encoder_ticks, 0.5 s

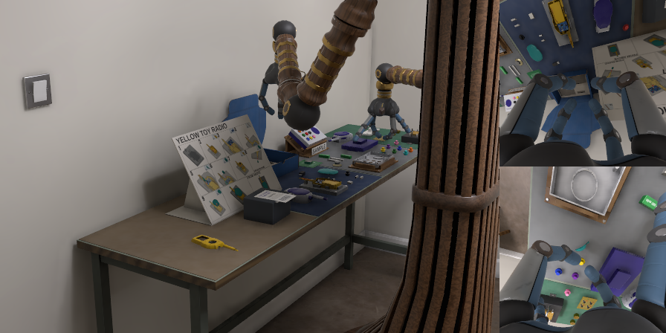R joints -80 -34 104 80 33 -89 -1, 433 -712 68, 0 0 -100, 90 -44 0, 17, tips 0 -18 163, 146 0 158, 0 19 163, -146 0 158. L joints 5 25 -48 109 21 -115 -7, 560 -85 286, 10 -11 -99, -49 86 -15, 47, tips 0 35 178, 32 0 177, 0 -31 177, -31 0 177. Torso joints 565. Base. Camera -669 1949 783, 53 -80 -28, -83 -56 -1
1143,1664,3227,2960,2419,1037,2035,17,0,-18,163,146,0,158,0,19,163,-146,0,158,2109,2334,1498,3289,2291,735,1965,47,0,35,178,32,0,177,0,-31,177,-31,0,177,565,0,0,2048

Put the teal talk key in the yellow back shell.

1144,1664,3227,2960,2419,1037,2034,17,0,-18,163,146,0,158,0,19,162,-146,0,157,2233,2536,1410,3140,2527,736,2088,55,0,37,179,38,0,179,0,-38,179,-38,0,179,564,0,0,2048
